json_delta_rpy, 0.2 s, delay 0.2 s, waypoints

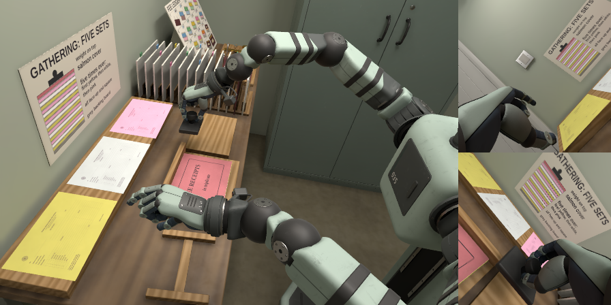R 674 -149 113, 10 0 -100, 99 3 10, 13, tips 13 24 104, 20 52 105, 5 47 104, -8 36 47. L 658 249 165, 71 0 -70, -70 0 -71, 40, tips 12 -3 104, 13 -75 105, 5 -37 62, -8 -34 55. Base. Camera 513 591 610, 4 -78 -63, -98 -14 11

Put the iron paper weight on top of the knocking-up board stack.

{"right": {"position": {"x": -33.6, "y": 78.4, "z": 5.3}, "rotation": {"roll": 0.1, "pitch": -0.3, "yaw": 0.5}, "grip": 0.00, "thumb": {"thumb_x": 1.0, "thumb_y": 7.0, "thumb_z": -1.6}, "index": {"index_x": -0.6, "index_y": -4.2, "index_z": -1.8}, "middle": {"middle_x": 0.9, "middle_y": 0.3, "middle_z": -0.6}, "ring": {"ring_x": 0.0, "ring_y": -0.9, "ring_z": 0.8}}, "left": {"position": {"x": -0.3, "y": -0.6, "z": 0.2}, "rotation": {"roll": 0.1, "pitch": -0.1, "yaw": 0.0}, "thumb": {"thumb_x": 0.0, "thumb_y": 0.2, "thumb_z": 0.0}, "index": {"index_x": 0.0, "index_y": -0.2, "index_z": 0.0}, "middle": {"middle_x": 0.0, "middle_y": -0.1, "middle_z": -0.4}, "ring": {"ring_x": 0.0, "ring_y": 0.1, "ring_z": -0.7}}, "base": {"forward": -0.4, "left": -0.5, "turn_left": 0.0}}
